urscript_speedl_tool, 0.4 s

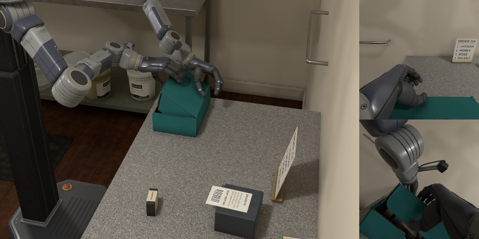R -23 900 1543, 56 83 -5, 83 -56 -8, 61, tips 15 5 124, 21 81 126, 4 81 126, -13 82 122, -27 82 109. L 107 936 1526, 15 76 -63, -99 15 -4, 29, tips 17 -25 124, 22 -69 125, 4 -69 125, -13 -70 122, -28 -72 109. Base. Camera 1031, 0 57 82, 100 0 0

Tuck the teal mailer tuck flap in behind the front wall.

speedl(in_tool([0.001, -0.018, 0.014, 0.00, 0.00, 0.00]), a=5) # right
rq_move(143) # right
set_thumb([0.000, 0.026, 0.000]) # right
set_index([0.000, 0.002, -0.002]) # right
set_middle([0.000, 0.007, -0.001]) # right
set_ring([0.000, 0.007, 0.000]) # right
set_little([0.001, 0.006, 0.001]) # right
speedl(in_tool([0.000, 0.000, 0.000, 0.00, 0.00, 0.00]), a=5) # left
rq_move(126) # left
set_thumb([0.000, 0.000, 0.000]) # left
set_index([0.000, 0.000, 0.000]) # left
set_middle([0.000, 0.000, 0.000]) # left
set_ring([0.000, 0.000, 0.000]) # left
set_little([0.000, 0.000, 0.000]) # left
set_base([0.000, 0.000, 0.000])
